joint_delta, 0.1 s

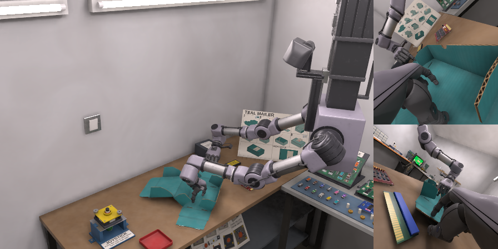R joints 49 17 29 74 -98 -105, 568 -251 27, 1 47 -88, 2 88 47, 9, tips 15 29 125, 22 64 125, 5 43 74, -11 40 66, -27 37 59. L joints 45 -14 47 29 -91 -101, 592 29 18, 13 -6 -99, 32 95 -2, 42, tips 16 -7 124, 24 -85 125, 5 -44 68, -12 -41 60, -27 -39 54. Torso joints 539. Base. Camera 226 1564 1119, 25 -88 -40, -96 -28 2

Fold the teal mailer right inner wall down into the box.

R453493590514500549499t500501500i500500500m500500500r500500500l500500500 L492503481503518484485t499496500i500504500m500500503r500501503l500500501 T499 B500500500
